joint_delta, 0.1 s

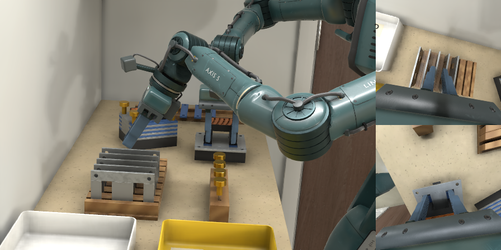R joints 70 60 -90 123 72 -81 -15, 357 -228 62, 0 0 -100, 98 -18 0, 48. L joints 64 6 -66 80 36 -85 52, 579 -30 132, 49 -9 -87, -17 -99 0, 17. Torso joints 426. Base. Camera 646 1118 553, -15 -94 -32, -99 14 5

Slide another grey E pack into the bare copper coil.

R499446503488496484540500 B500500500
